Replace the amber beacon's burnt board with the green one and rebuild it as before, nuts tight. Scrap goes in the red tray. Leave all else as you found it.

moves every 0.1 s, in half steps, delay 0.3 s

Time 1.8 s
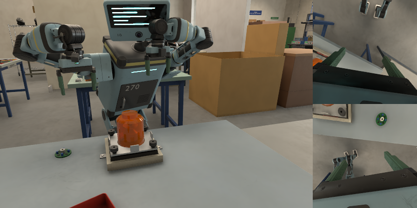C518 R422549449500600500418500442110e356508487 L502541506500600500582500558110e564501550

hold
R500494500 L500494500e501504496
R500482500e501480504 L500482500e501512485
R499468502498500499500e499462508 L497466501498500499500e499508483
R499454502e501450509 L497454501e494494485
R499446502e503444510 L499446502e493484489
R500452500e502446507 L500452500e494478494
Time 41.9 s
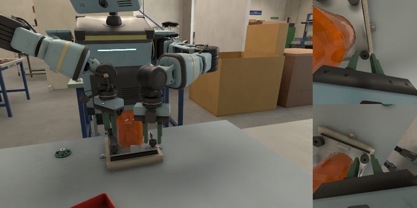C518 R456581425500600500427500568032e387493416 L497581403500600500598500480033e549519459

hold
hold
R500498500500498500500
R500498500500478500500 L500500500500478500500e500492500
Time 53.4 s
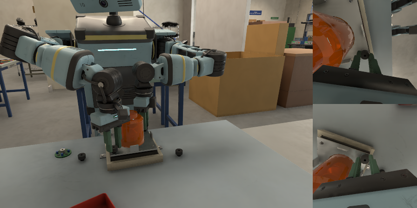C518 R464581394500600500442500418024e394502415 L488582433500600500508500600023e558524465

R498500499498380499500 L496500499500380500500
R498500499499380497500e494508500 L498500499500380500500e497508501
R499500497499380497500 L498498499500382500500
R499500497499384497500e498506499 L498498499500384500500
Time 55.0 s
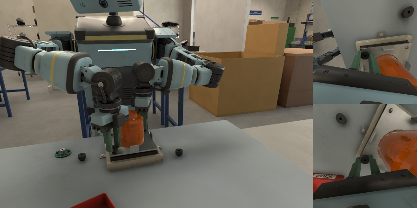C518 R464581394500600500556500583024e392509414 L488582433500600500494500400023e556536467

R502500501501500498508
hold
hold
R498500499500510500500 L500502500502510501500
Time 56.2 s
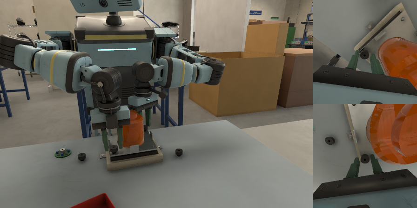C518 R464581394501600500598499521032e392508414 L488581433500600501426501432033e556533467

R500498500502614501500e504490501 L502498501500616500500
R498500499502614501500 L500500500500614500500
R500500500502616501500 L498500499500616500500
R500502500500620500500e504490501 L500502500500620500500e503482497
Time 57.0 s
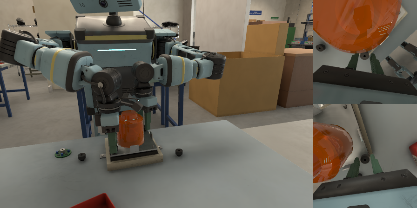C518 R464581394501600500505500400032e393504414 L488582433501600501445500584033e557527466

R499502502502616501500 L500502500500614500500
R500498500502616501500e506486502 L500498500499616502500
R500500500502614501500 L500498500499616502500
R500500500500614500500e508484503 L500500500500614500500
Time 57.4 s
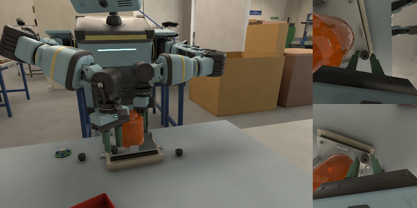C518 R464581394500600500427500432032e394502415 L488582433501600500529500596033e557524465

R500498500500614500500 L500500500500612500500
R500500500502614501500e507484504 L500500500500614500500
R498502499502616501500 L500500500500616500500
R501498498500614500500e509480505 L500500500500614500500
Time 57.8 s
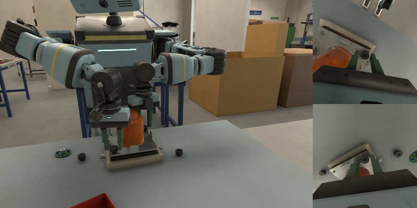C518 R464581394500600500400500500032e395499415 L488581433500600500586500550033e558522465

R500500500502608501500 L500502500500608500500
R500500500502594501500 L500500500498594499500
R500500500500570500467 L500500500500570500467e501488498
R500500500500536500500 L500500500500536500500
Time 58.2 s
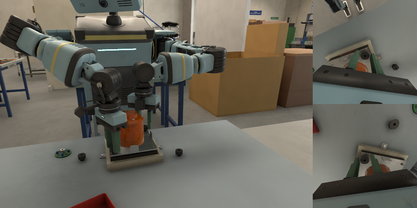C518 R464581394501600500443500582032e397495416 L488581433500600501591500459033e557521465

hold
hold
R499500502499488502500e504498501 L500500500500488500500
R499500502500458500500 L500500500500460500500
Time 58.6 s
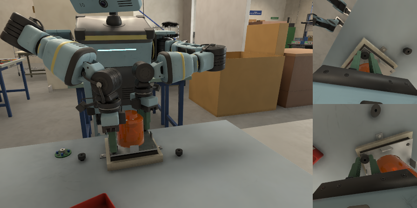C518 R464581394501600500481500598025e398494417 L488581433500600500566500425024e557519464

R499500502500428500500e497510497 L500500500500428500500
R499500502500404500500 L500500500500404500500
R499500502500390500500e493516496 L500500500500392500500
R499500502498384499500 L500500500500386500500
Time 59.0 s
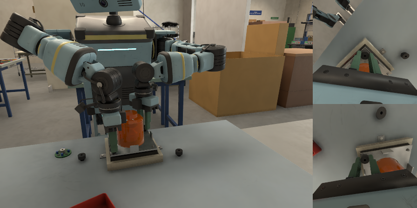C518 R464581394501600500468500595025e398494417 L488581433500600500575500434023e557519465

R499500502499384497500e489514496 L500500500500384500500
R499500502501386498500 L500500500500386500500
R499500502501384498500e491514497 L500500500500386500500
R499500502501384498500 L500500500502384501500
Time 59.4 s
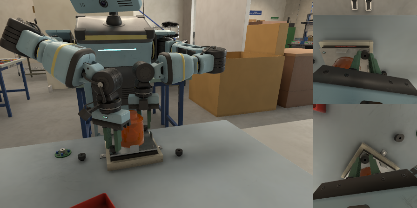C518 R464581394500600500407500537025e396497416 L488581433500600500599500516023e557521465

R499500502499384497500e492512497 L500500500502386501500e500504500
R499500502499384497500 L500500500500386500500
R499500502501386498500 L498500499501386498500
R499500502500382500500e496512499 L498498499501382498500
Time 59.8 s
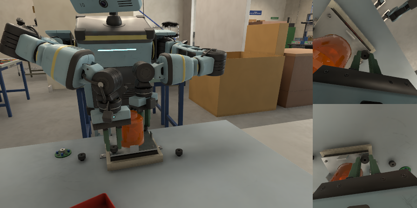C518 R464581394500600500407500463024e395500415 L488581433500600500561500579023e558523465

R499500502500380500500 L498498499500380500500
R499500502500380500500e496508499 L498498499499380502500
R500500500500380500500 L498498499500382500500
R500500500498380499500e496508499 L498498499500382500500
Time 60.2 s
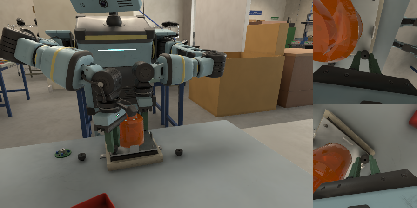C518 R464581394500600500478500402024e394503415 L488581433501600500469500595023e557525465

R500500500499384497500 L498498499500384500500
R500500500499384497500e498506499 L498498499500384500500
R500500500499386497500 L498498499500384500500
R500500500499386497500 L498498499500386500500
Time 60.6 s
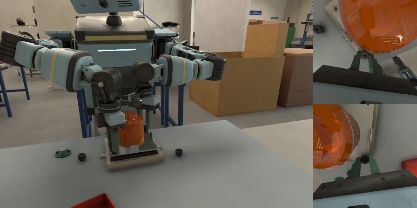C518 R464581394500600500562500421024e393505414 L488581433501600500407500537023e557528466

R500500500499386497500e494506500 L498498499500386500500e499510502
R500500500499386497500 L498498499500386500500
R500500500499386497500 L498498499500386500500
R500500500499392497500e494504500 L498498499500392500500
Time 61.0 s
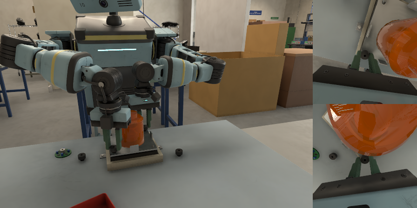C518 R464581394500600501599501484024e393507414 L488581433500600500407501463023e557531466

R500500500499408497500 L498498499500408500500
R500500500501432498500 L498498499500434500500
R500500500501466498500 L498498499500468500500
hold
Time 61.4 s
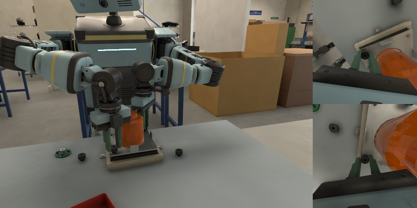C518 R464581394500600500573501569024e392508414 L488581433501600500472500404023e556534467

hold
R500500500501502498510 L498498499500500500510
R500500500501502498508
hold
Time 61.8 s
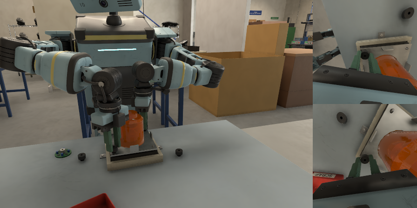C518 R464581394500600500555500583024e392509414 L488581433501600500494500400023e556536467

hold
R500500500500502500500 L502502501500504500500
R500500500502528501500 L502500501500528500500
R500500500502560501500e502492501 L500500500500560500500
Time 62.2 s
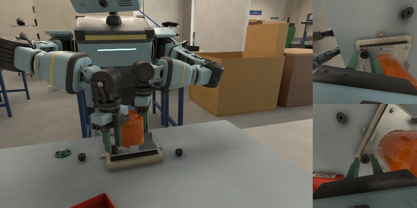C518 R464581394501600500556500583032e392509414 L488581433501600500494500400033e556536467

R500500500500586500500 L500500500500588500500
R500498500500604500500 L500500500500604500500
R500498500502612501500e504492501 L500500500500612500500e505478497
R500500500502616501500 L500500500499616502500
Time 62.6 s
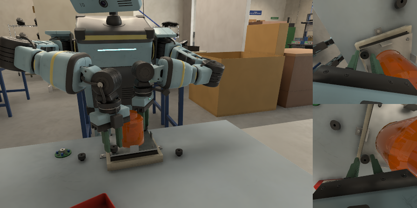C518 R464581394501600500578499562032e392509414 L488581433500600500464500407033e556535467

R500500500499614502500e504488501 L502500501499614502500
R499502502502614501500 L502502501500614500500
R502498501502614501500e504490501 L500500500498614499500
R500500500502616501500 L498498499500614500500
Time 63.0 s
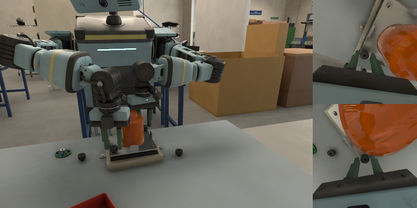C518 R464581394501600500599499484032e392507414 L488581433500600500407500464033e557531466

R500500500500616500500e502488501 L500500500500616500500
R498500499502616501500 L500500500500618500500
R500498500502618501500e504488501 L500498500499618502500
R500498500501620503500 L500500500499620502500
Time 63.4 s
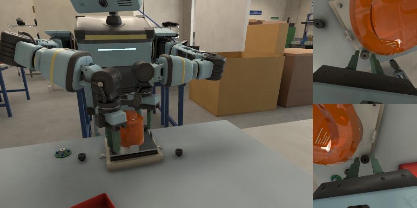C518 R464581394501600500552500415032e393505414 L488581433500600501411500546033e557528466

R500500500501620503500e508486503 L502502501500620500500
R500502500502616501500 L500500500500616500500
R501500498500616500500e506486502 L500498500500616500500
R500500500500616500500 L500500500500616500500
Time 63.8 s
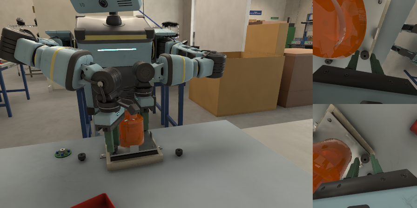C518 R464581394500600500478500402032e394503415 L488581433500600500469500595033e557526466

R500498500500616500500 L500500500499616502500e501484498
R499500502502614501500 L500500500499614502500
R500500500502614501500e509484503 L500500500500614500500
R500500500500614500500 L500500500500614500500
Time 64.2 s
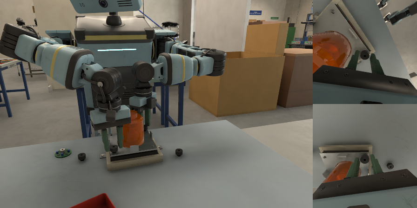C518 R464581394501600500407500463032e395501415 L488581433500600501561499579033e557524465

R500500500500614500500e507480504 L500498500500614500500
R500502500502614501500 L500500500500614500500
R501498498502610501500 L500500500499610502500
R500500500502598501500e509484505 L500500500499598502500
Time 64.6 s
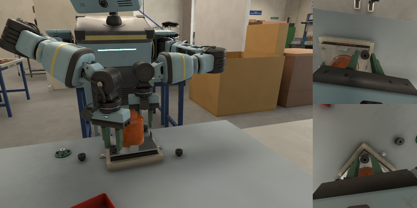C518 R464581394501600500411501546032e396498416 L488581433500600501600500505033e557521465

R500500500500580500467 L500500500498580499467
R500500500500546500500 L500500500498546499500
R499502502500516500500 L500502500500516500500
hold
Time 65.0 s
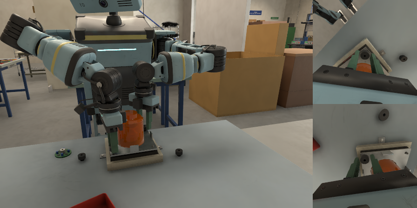C518 R464581394501600500468500595032e398495416 L488581433500600500576500435033e558520465

R499502502500494500500 L500502500500494500500
R499502502500468500500 L500502500500468500500
R499502502500436500500 L500502500500436500500
R499502502500408500500e493512496 L500500500502408501500e500502500
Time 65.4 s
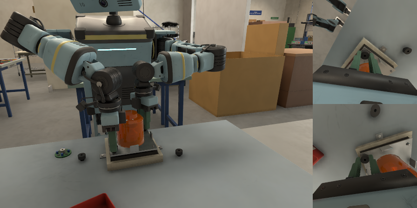C518 R464581394501600500481500598025e398493417 L488581433500600500566500425023e557519465

R499502502498392499500 L500500500502392501500
R499502502498384499500 L500500500500386500500
R499502502498382499500e491514497 L500500500500384500500
R499502502499384497500 L500500500500386500500
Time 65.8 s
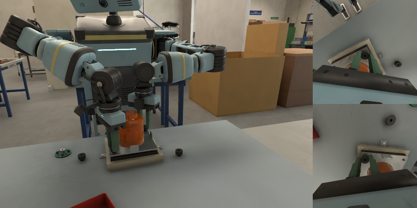C518 R464581394500600500435500576025e397495416 L488581433500600500594500467023e557520465

R499502502501384498500e492512497 L500500500500386500500
R499502502501382498500 L500500500500384500500
R499502502501384498500 L500500500500386500500
R499502502501384498500e492514497 L500500500502384501500e500506500
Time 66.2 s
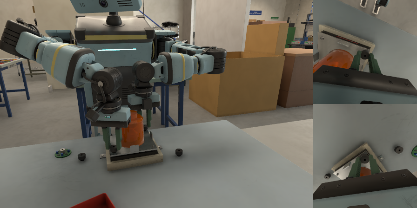C518 R464581394500600500400500501025e396499415 L488581433500600500587500550023e558521465

R499502502499382497500 L500500500502384501500
R499502502499382497500 L500500500502384501500
R500500500500380500500e496512499 L500500500503382499500
R500500500500380500500 L500500500502382501500
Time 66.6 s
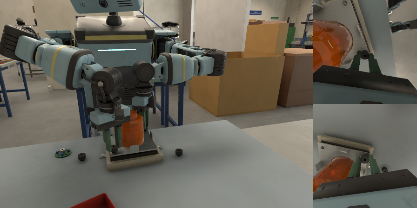C518 R464581394500600500433500426025e395501415 L488581433500600500519500598023e558524465

R500500500500378500500e498508499 L500500500500380500500
R500500500498382499500 L498500499500380500500
R500500500498384499500e496508499 L498500499502382501500
R500500500498384499500 L498500499502386501500
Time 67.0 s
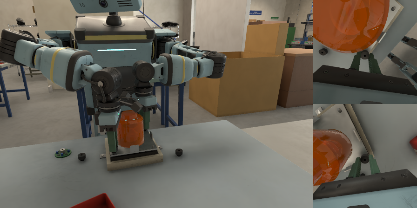C518 R464581394500600500516500401025e393504414 L488581433500600500437500577023e558526466

R500500500499384497500e496506499 L498500499500386500500
R500500500499384497500 L498500499500384500500e499508502
R500500500499386497500 L498500499500386500500
R500500500499386497500 L498500499500386500500
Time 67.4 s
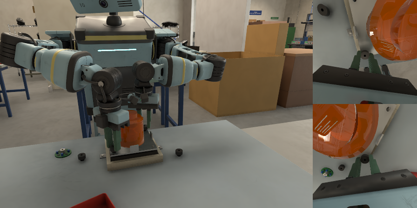C518 R464581394500600500586500448025e393506414 L488581433500600501400500501023e557529466

R500500500499384497500e494506500 L498500499500384500500
R500500500499388497500 L498500499500388500500
R500500500499404497500 L498500499500404500500
R500500500501424498500e498504499 L498500499500424500500
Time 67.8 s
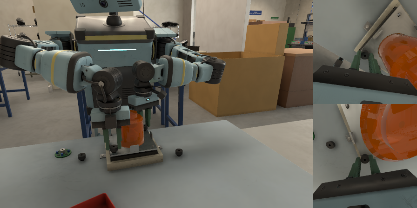C518 R464581394499600500595500530025e392508414 L488581433500600500433500426023e557532466

R500500500501458498500 L498500499500458500500
R500500500501486498500 L498500499500486500500
hold
hold
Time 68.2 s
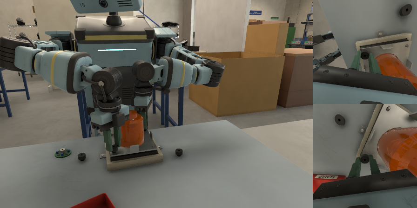C518 R464581394500600500561500579025e392509414 L488581433501600500488500401023e556535467

R500500500501500498510 L498500499500500500510
R500500500501500498508
hold
hold
R500500500502508501500 L500500500499508502500
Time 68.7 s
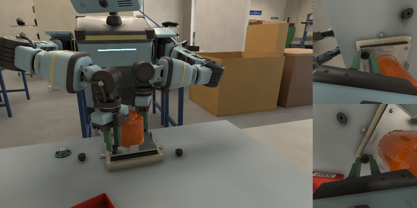C518 R464581394500600500556500583030e392509414 L488581433501600500494500400029e556535467

R500500500502534501500 L500500500500536500500
R500500500500564500500e502494501 L502500501500566500500
R500502500500592500500 L500500500500592500500
R500500500502608501500e502492501 L500500500500608500500
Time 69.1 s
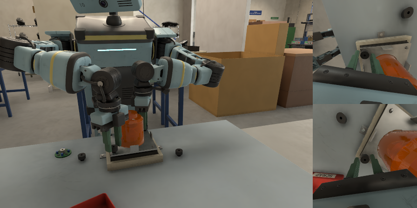C518 R464581394501600500558499582033e392509414 L488581433500600500492500400033e556535467

R500502500502612501500 L500502500500612500500
R500498500499614502500e502490501 L502500501500614500500
R499500502501614503500 L502500501500614500500
R500500500502616501500e504490501 L500500500499614502500e503480497
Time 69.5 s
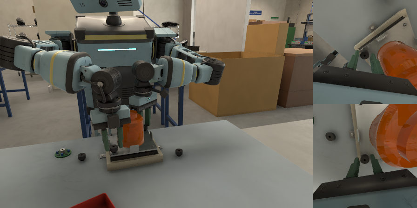C518 R464581394501600500591499542033e392508414 L488581433500600500443500418033e556533467

R500500500502616501500 L500500500499614502500
R500498500500614500500 L500498500498614499500
R500500500500616500500e504490501 L500500500498618499500
R500500500502618501500 L500500500500620500500
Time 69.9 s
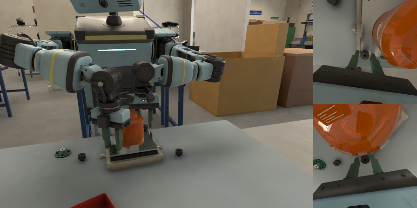C518 R464581394500600500587500450033e392506414 L488581433500600501400500499033e557529466

R500500500502620501500e506488502 L500500500500618500500
R500502500502622501500 L500502500500620500500
R500498500500618500500e506488500 L500498500500620500500
R500500500502614501500 L500500500500616500500
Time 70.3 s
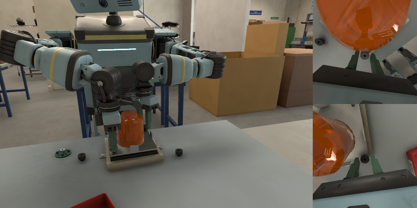C518 R464580394501600500519500402033e393504414 L488581433500600500434500575033e557526466

R500500500502616501500e506486502 L499500502499616502500
R500500500502616501500 L500498500499614502500
R500500500500616500500e508484503 L500500500500614500500
R500502500500614500500 L500502500500614500500
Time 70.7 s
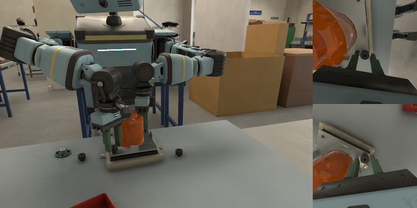C518 R464581394500600500445500417033e394502415 L488581433501600500506500600033e557524465

R500500500502612501500e509484503 L500500500500614500500
R498500499502616501500 L500500500500616500500
R500498500500616500500 L500500500500616500500
R499500502502614501500e509484503 L500500500500616500500e501486498
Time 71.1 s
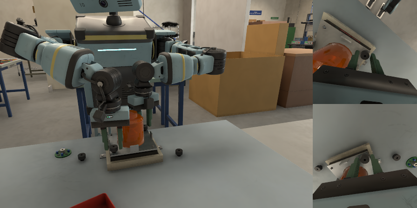C518 R464581394501600500400501498033e395499415 L488581433500600500585500553033e558522465

R500500500502608501500 L500500500500610500500
R500500500499596502500 L500500500500594500500
R500500500500574500467 L500500500500572500467
R500500500500538500500 L500500500500538500500
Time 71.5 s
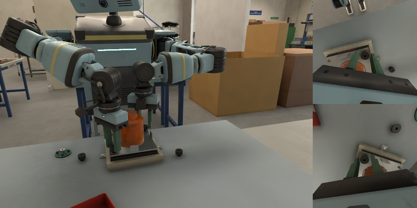C518 R464581394501600500433500574033e397496416 L488581433500600501595500470033e557520465

R500500500500512500500e504496501 L500500500500512500500
hold
R500500500500490500500 L500500500500490500500
R500500500500462500500 L500500500500462500500
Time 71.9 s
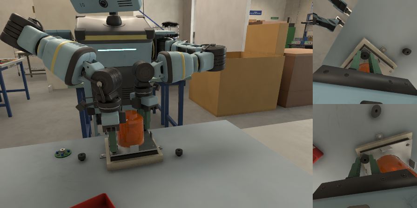C518 R464581394501600500479500598025e398494416 L488581433500600501568500426024e557519465

R500500500500432500500e494508498 L500500500500432500500
R500500500500406500500 L500500500500406500500
R500500500500392500500e491514497 L500500500500392500500
R500500500498386499500 L500500500500386500500
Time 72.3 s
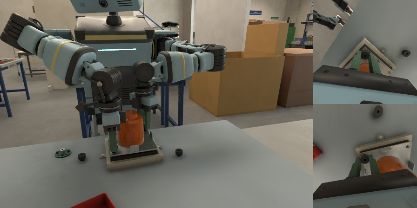C518 R464581394500600500469500595025e398494416 L488581433500600501575500434023e557519465

R500500500499384497500e491514497 L500500500500386500500e500502500
R500500500499386497500 L500500500500386500500
R500500500499386497500 L500500500500384500500
R500500500499386497500e492512497 L500500500500386500500
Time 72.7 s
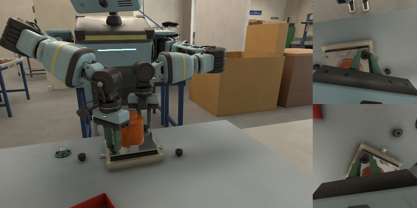C518 R464581394500600500412500548025e396498416 L488581433500600500600500503023e558521465

R500500500501384498500 L500500500502386501500
R500500500501384498500e494510498 L500500500502384501500
R500500500499386497500 L500500500501386498500
R500500500499384497500 L500500500503384499500
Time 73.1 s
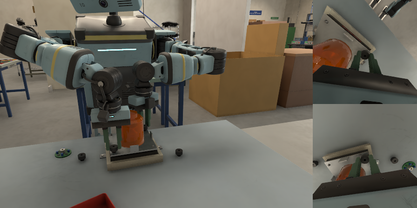C518 R464581394500600500406500466025e395501415 L488581433500600500564500577023e558522465

R500500500501382498500e496510499 L500500500502382501500
R500500500500382500500 L498500499500380500500
R500500500500380500500 L498500499500380500500e498506499
R500500500500382500500e496508499 L498500499500382500500
